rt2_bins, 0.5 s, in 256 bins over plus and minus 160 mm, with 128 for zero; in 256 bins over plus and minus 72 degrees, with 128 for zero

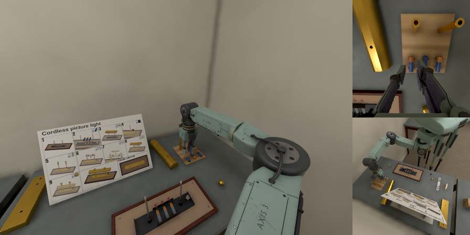R 780 -15 70, 0 0 -100, 53 -85 0, 26. Base. Camera 248 7 516, 91 7 -41, 8 -100 0

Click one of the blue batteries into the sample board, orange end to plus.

0 127 127 116 128 128 128 199 128 128 128
